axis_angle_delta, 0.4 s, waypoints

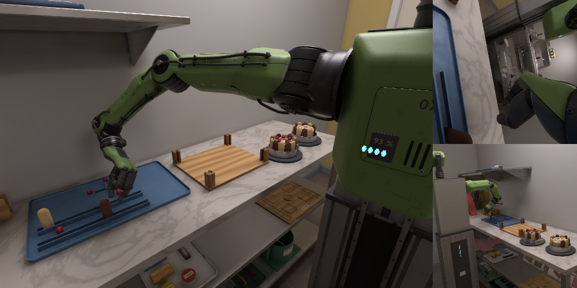R 339 -563 944, 55 20 -81, -38 93 -2, 9, tips 15 30 124, 15 64 126, 7 44 74, -10 40 66. Base. Camera 489 30 1323, -63 -67 -39, -72 69 -3

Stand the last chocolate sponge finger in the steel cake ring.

position: 1.9 -6.1 0.9; rotation: 0.04 0.04 -1.00 28.4; gripper: 1.3; thumb: 0.0 -0.3 0.0; index: -0.1 0.3 0.0; middle: 0.0 -0.1 -0.1; ring: 0.0 0.0 0.0
